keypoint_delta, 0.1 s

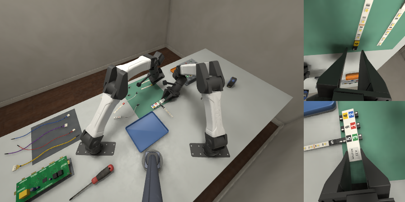R 80 619 465, -52 76 -38, -59 0 81, 25. L 4 605 611, 22 91 35, -46 -22 86, 28. Camera 634, 0 81 59, 100 0 0

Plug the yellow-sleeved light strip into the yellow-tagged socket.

R500500500494500508506500492 L498504502502501496498499503
